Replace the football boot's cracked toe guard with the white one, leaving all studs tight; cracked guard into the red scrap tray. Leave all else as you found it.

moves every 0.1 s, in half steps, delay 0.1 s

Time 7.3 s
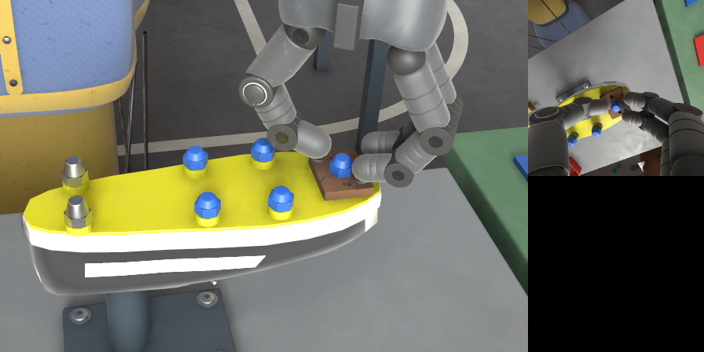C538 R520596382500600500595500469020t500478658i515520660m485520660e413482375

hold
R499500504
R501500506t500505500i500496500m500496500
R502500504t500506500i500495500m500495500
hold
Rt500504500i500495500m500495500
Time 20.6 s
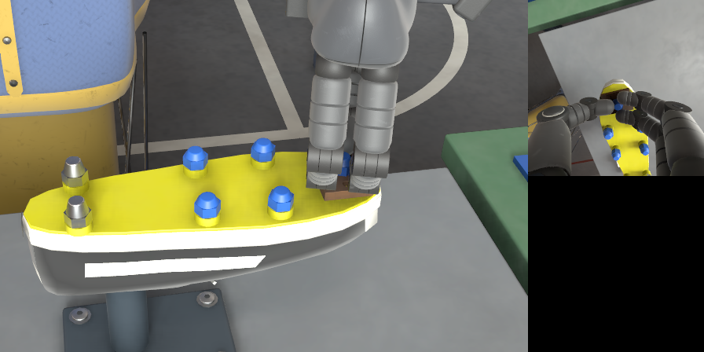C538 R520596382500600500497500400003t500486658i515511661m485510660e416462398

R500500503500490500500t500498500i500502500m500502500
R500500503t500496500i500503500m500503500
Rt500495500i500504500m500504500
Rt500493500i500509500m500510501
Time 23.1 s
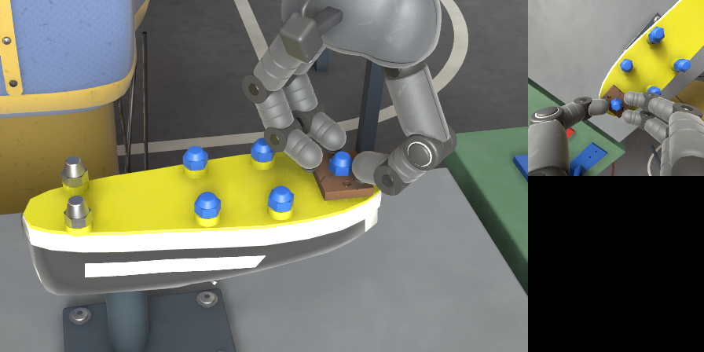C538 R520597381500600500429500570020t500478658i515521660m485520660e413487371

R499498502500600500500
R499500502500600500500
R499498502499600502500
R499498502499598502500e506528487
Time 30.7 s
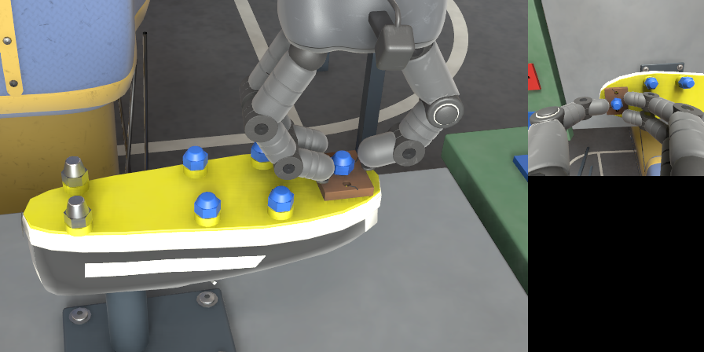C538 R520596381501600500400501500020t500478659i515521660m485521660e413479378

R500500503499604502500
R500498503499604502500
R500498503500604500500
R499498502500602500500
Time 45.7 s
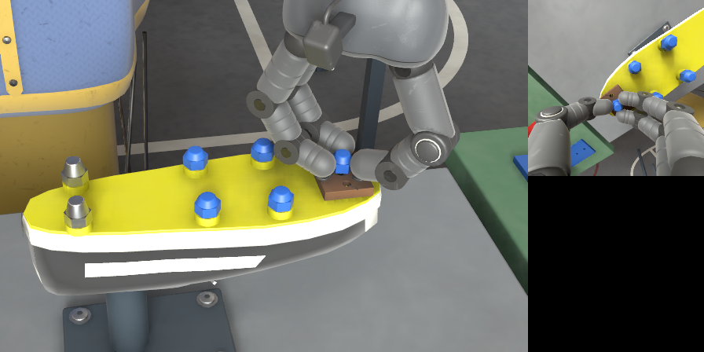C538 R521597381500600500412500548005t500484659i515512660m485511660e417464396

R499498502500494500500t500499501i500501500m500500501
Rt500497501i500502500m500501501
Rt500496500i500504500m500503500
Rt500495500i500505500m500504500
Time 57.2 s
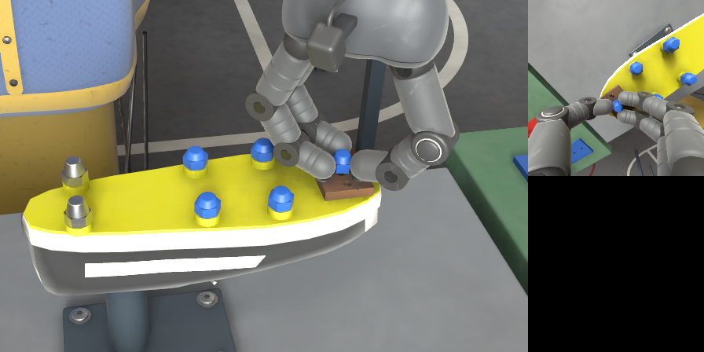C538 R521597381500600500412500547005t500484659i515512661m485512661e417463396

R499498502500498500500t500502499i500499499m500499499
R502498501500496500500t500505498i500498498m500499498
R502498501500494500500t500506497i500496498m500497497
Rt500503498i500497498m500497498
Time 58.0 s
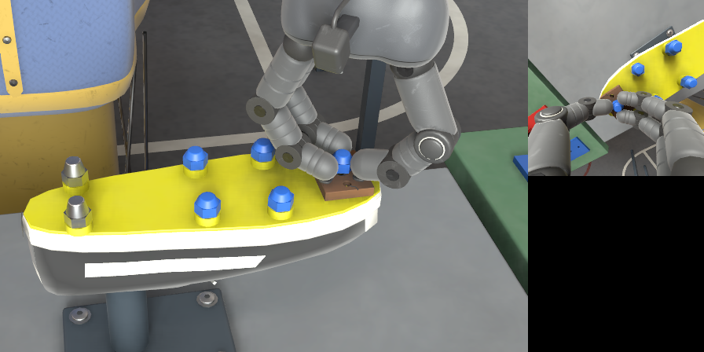C538 R521597381500600500410500543007t500483659i515512660m485512660e417463397

Rt500495500i500505500m500505500
Rt500496500i500508500m500509500
Ri500506500m500508500
Rm500504500
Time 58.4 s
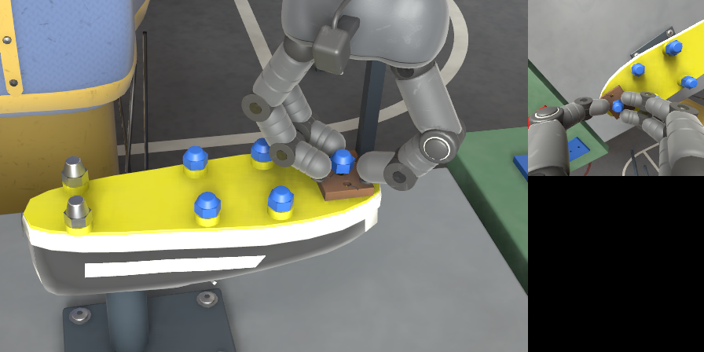C538 R521597380500600500410500543019t500478659i515519660m485520660e417463397

hold
Rm500499500
hold
R500498503500504500500
R500498503500508500500t500505500i500495500m500496500
R500498503500508500500m500495500
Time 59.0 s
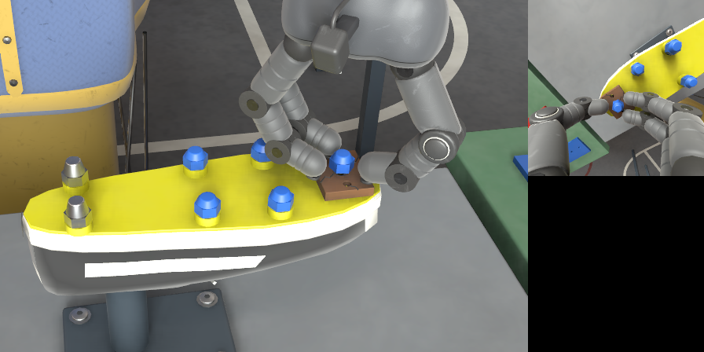C538 R521597381500600500410500545020t500478659i515520660m485521660e417463397

Rt500505500i500495500m500495500
Rt500503500i500495500m500495500
Rt500503500i500495500m500495500
Rt500503500i500495500m500495500
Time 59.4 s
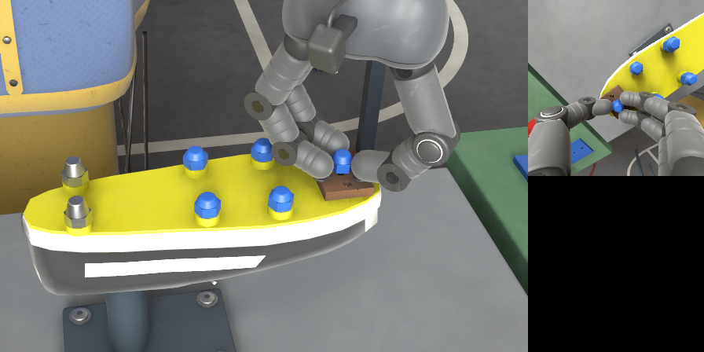C538 R521597381500600500412500547008t500483659i515514660m485514660e417464396

Rt500499500i500494500m500495500
Rm500500499
R499498502500498500500t500502499i500499499m500499499
R502498501500496500500t500505498i500499498m500498498
R502498501500494500500t500505497i500498497m500497498
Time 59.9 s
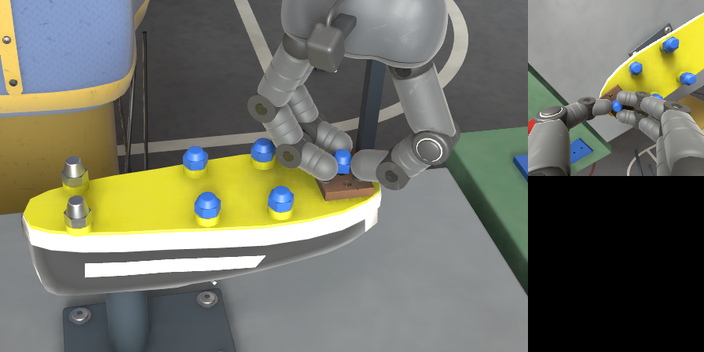C538 R520597381500600500411500546005t500484659i515511661m485512660e417464396

R500498503500494500500t500503498i500498498m500498499
Rt500499500i500499500m500499500
Rt500498501i500500501m500501501
Rt500497500i500502500m500503500
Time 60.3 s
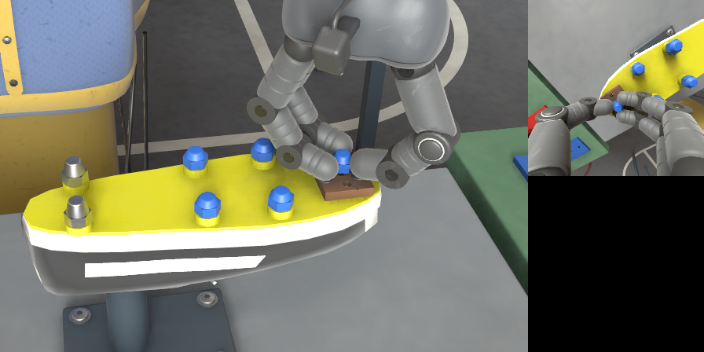C538 R521597381500600501410500543006t500484659i515512661m485512660e417463396

Rt500496500i500503500m500504500
Rt500495500i500505500m500505500
Rt500495500i500510500m500507500
Rt500498500i500508499
Ri500504499
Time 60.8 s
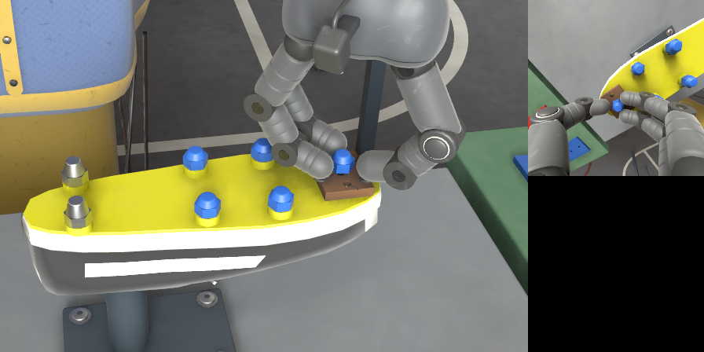C538 R521597381500600500410500543018t500478659i515519661m485518660e417463396

Rm500501500
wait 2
R499498502498502499500
R499498502498506499500t500504500i500496500m500496500
Rt500505500i500495500m500495500
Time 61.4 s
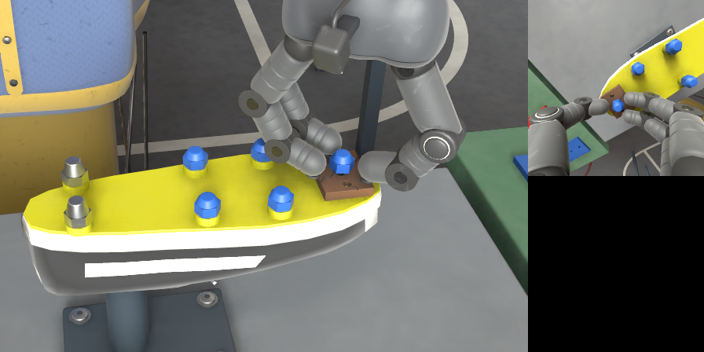C538 R521597381500600500410500544020t500478659i515521660m485520660e416463396

Rt500505500i500495500m500495500
Rt500503500i500495500m500495500
Rt500503500i500495500m500495500
Rt500503500i500495500m500495500
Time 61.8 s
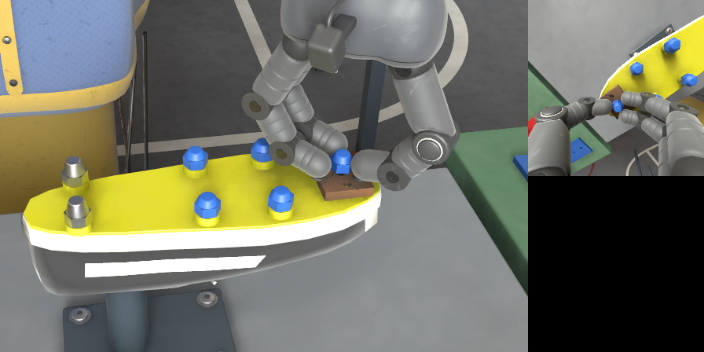C538 R521597381500600500411500546009t500483659i515515660m485514660e416464396

Rt500498500i500495500m500495500
Ri500498500m500494500
Rt500501499m500499499
R500498500500498500500t500505498i500499498m500498497
R500498500500496500500t500506497i500497498m500497497
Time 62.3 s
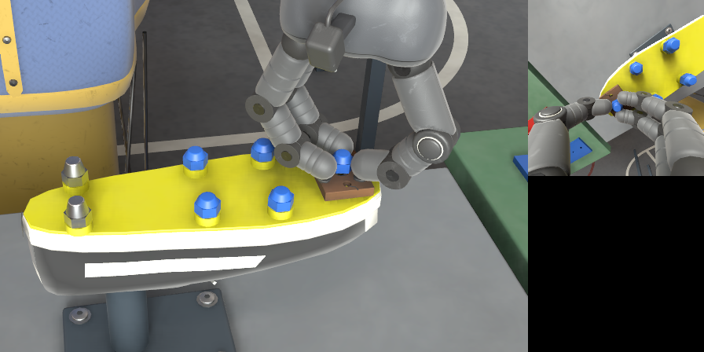C538 R520597381500600500411501546006t500483659i515511660m485510661e416464396

R502498501500496500500t500503499i500498499m500498499
Rt500499500i500499500m500499500
R499496502500498500500t500497501i500501501m500500501
Rt500496500i500503500m500502500
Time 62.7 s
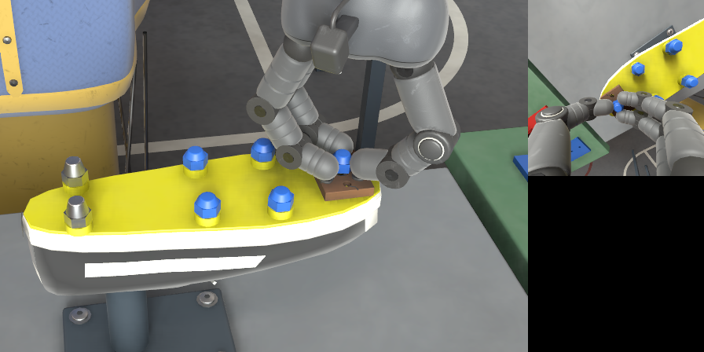C538 R521597381501600500410500543005t500484658i515511660m485511661e416463396

Rt500496500i500504500m500503500
Rt500495500i500505500m500505500
Rt500496500i500507500m500510499
Rt500498500m500510499
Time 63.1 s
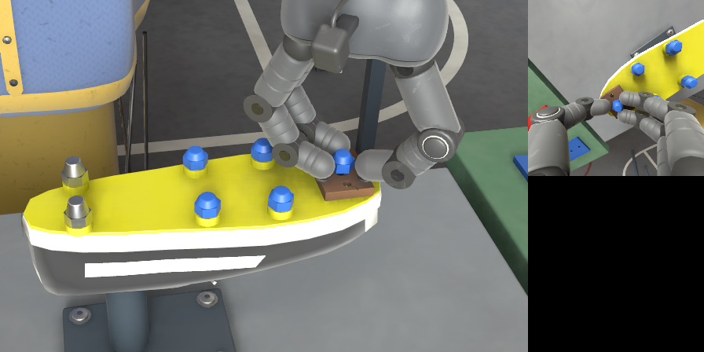C538 R521597381500600500410500543014t500479659i515516660m485515661e416463396

Rm500505499
Rm500501500
Rm500498500
hold
R500500503499504502500
R500500503499508502500t500505500i500496500m500496500
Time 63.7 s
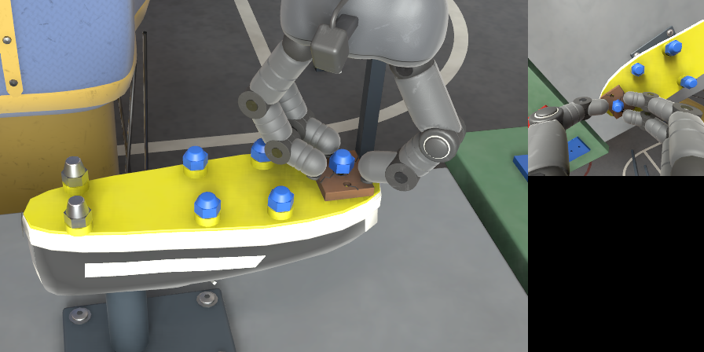C538 R521597381500600500410500543021t500477659i515520660m485521660e416463396

Ri500495500m500495500
Ri500495500
Rt500503500i500495500m500495500
Rt500503500i500495500m500495500
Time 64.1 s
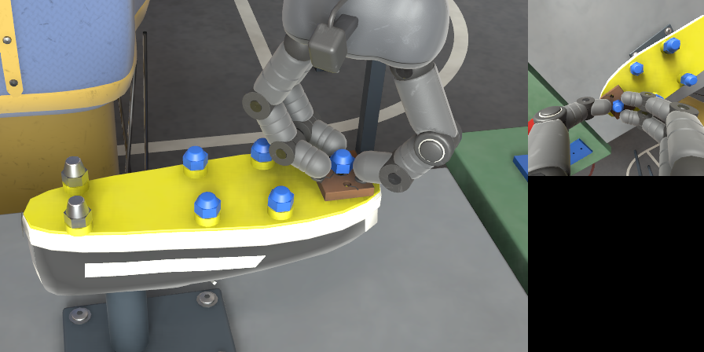C538 R521597381500600500411500546011t500482659i515516660m485516660e417464396

Rt500503500i500495500m500495500
Rt500504500i500495500m500495500
Rt500499500i500500499m500495500
Ri500501500m500495500
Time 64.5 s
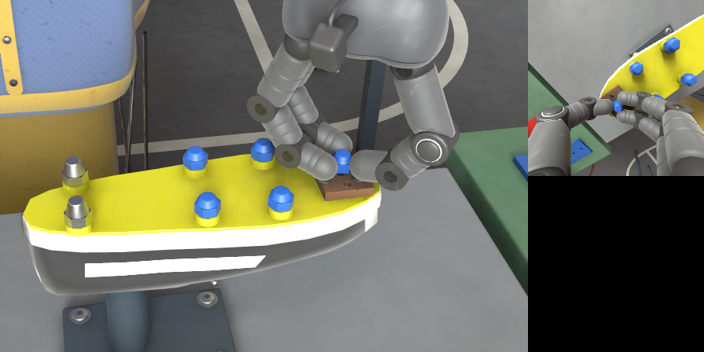C538 R521597381500600500411500546005t500485659i515511661m485512661e417464396

R500498503500496500500t500502499i500498499m500499499
Rt500505498i500496499m500498498
R502498501500496500500t500504498
R499498502500496500500t500500499i500500499m500499500
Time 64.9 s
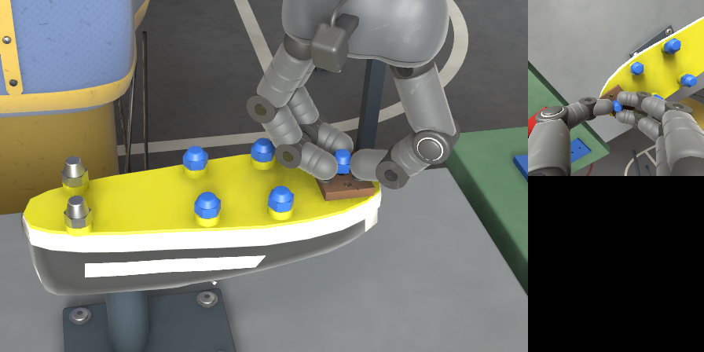C538 R521597381500600500410500544004t500485659i515511660m485511660e417464397

R499498502t500497501i500502500m500500501
Rt500496500i500503500m500502500
Rt500496500i500504500m500503500
Rt500495500i500505500m500505500
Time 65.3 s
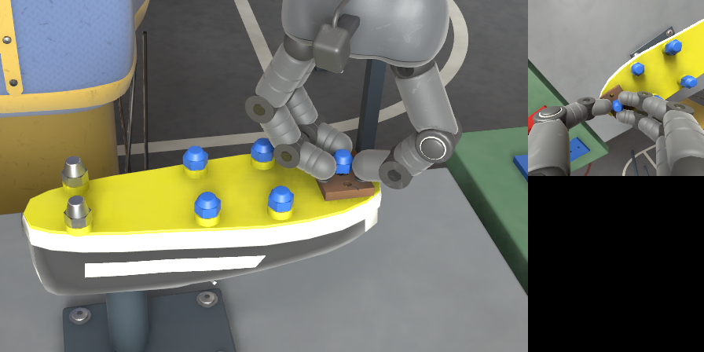C538 R521597381500600500410500543010t500481659i515514660m485512661e417463397

Rt500496500i500507500m500511500
Rt500498500m500511499
Rm500507500
Rm500501500
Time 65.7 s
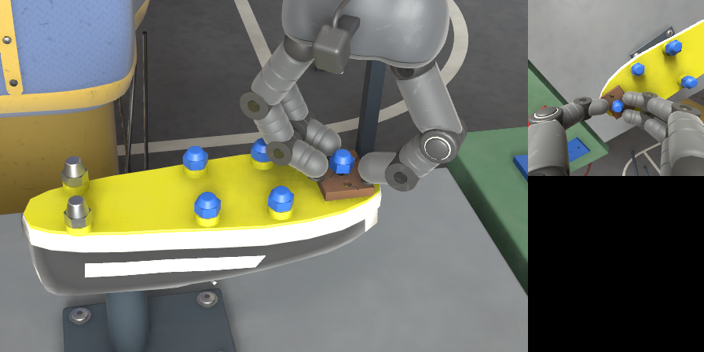C538 R521597381500600500410500543022t500477659i515520660m485523660e417463397

Rm500498500
hold
R500498503500504500500
R500498503500506500500t500505500i500495500m500496500
R500498503500506500500m500495500
Rt500505500i500495500m500495500
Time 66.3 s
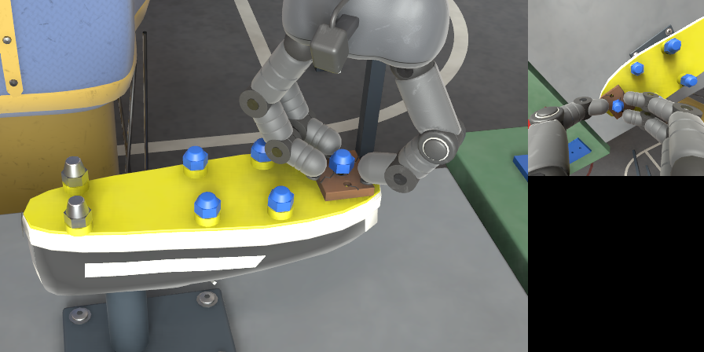C538 R521597381500600500411500545019t500478659i515520660m485520660e417464396

Rt500504500i500495500m500495500
Rt500503500i500495500m500495500
Rt500503500i500495500m500495500
R499498502t500498500i500499500m500495500
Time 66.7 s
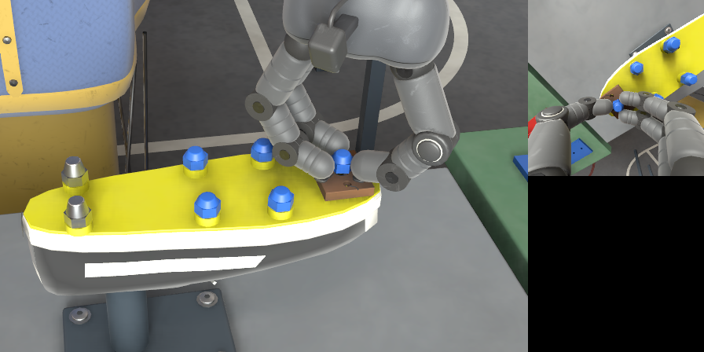C538 R521597381500600500411500546008t500484659i515513661m485514660e417464396

Rm500495499
R499498502500498500500t500501499i500499499m500499499
R502498501500496500500t500504498i500497498m500499498
R502498501500496500500m500498498
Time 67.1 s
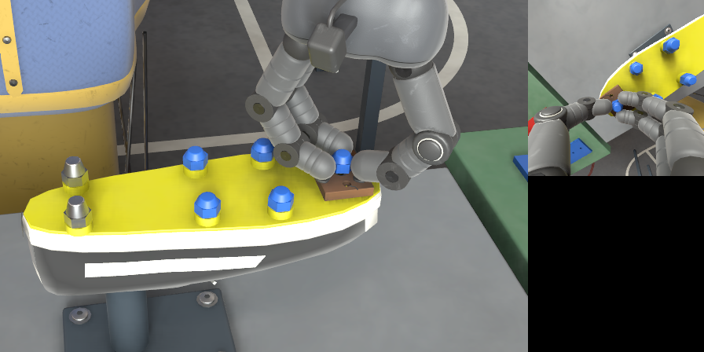C538 R520597381500600500411500545006t500483659i515512660m485511660e417464396

R500498503500496500500m500498499
Rt500499500i500499500m500499500
R499498502500498500500t500498501i500501501m500501501
Rt500496500i500503500m500502500
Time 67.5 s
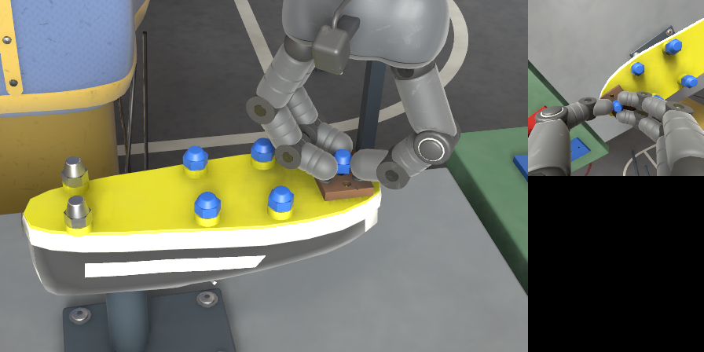C538 R521597381500600500410500543006t500484659i515512660m485512660e417464396

Rt500496500i500504500m500504500
Rt500495500i500505500m500505500
Ri500507500m500509500
Rm500506500
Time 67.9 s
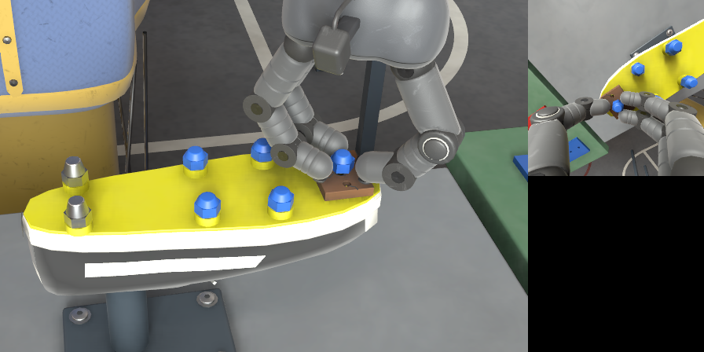C538 R521597381500600500410500543015t500479659i515516660m485516660e417464396

hold
hold
hold
R500498503498504499500
R500496503498506499500t500506500i500496500m500495500
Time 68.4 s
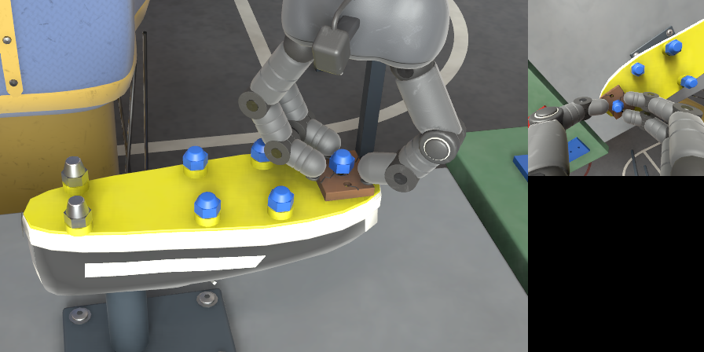C538 R521597381500600500410500543021t500478659i515521660m485521660e417464396

R500496503500506500500i500495500
Rt500506500i500495500m500495500
Rt500504500i500495500m500495500
Rt500503500i500495500m500495500
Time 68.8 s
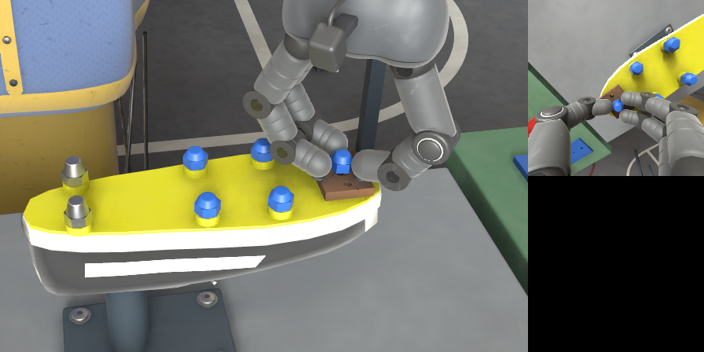C538 R521597381500600500411500546010t500484659i515516660m485516660e417464396

Rt500498500i500495500m500495500
Ri500498500m500494500
Ri500500499m500494499
R499498502500498500500t500502499i500498499m500499499
R502498501500496500500t500505498i500497498m500499498e503498505
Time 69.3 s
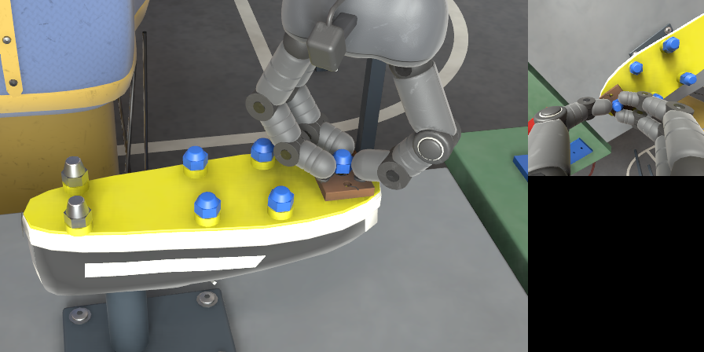C538 R520597381500600500411500546006t500483659i515512660m485510661e416464396

R502498501500496500500t500506497i500495498m500498497
R499498502500496500500t500503499i500497499m500498499
R499498502t500499500i500499500m500499500
R499498502500498500500t500498501i500501500m500501501
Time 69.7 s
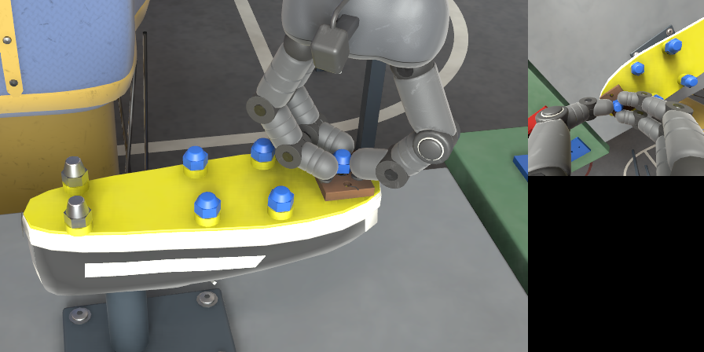C538 R521597381500600500410500543004t500485658i515511660m485510660e417463397

Rt500496500i500503500m500502500
Rt500495500i500504500m500504500
Rt500495500i500505500m500505500
Rt500496500i500507500m500510500
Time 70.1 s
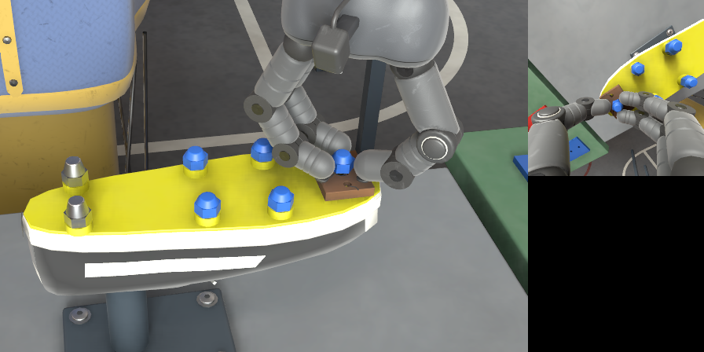C538 R521597381500600500410500543011t500480659i515515660m485513660e417463397

Rt500499500m500508500
Rm500505500
Ri500501500m500501500
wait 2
R502498501500504500500
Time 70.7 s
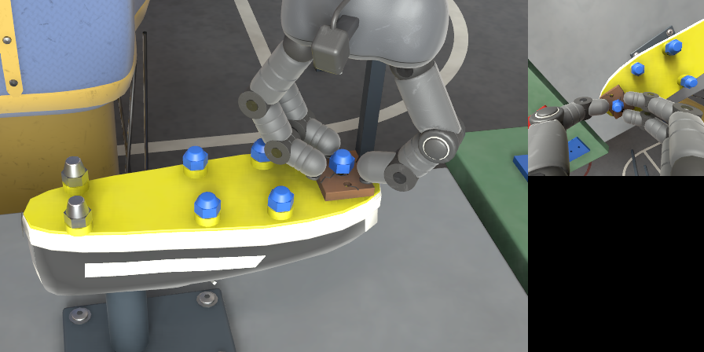C538 R521597381500600500410500543020t500478659i515521660m485521660e417463397

R502498501500506500500t500505500i500496500m500495500
R499498502500506500500i500495500
Rt500505500i500495500m500495500
Rt500503500i500495500m500495500
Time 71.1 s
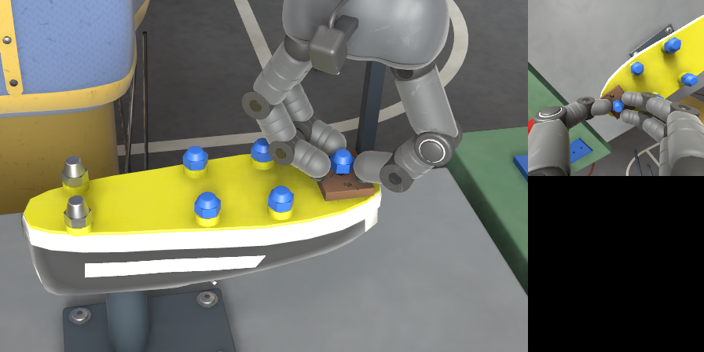C538 R521597381500600500411500546011t500483659i515516660m485516660e417464396

R500498503t500503500i500495500m500495500
Rt500498500i500495500m500495500
Ri500495500m500494500
Ri500500499m500494500
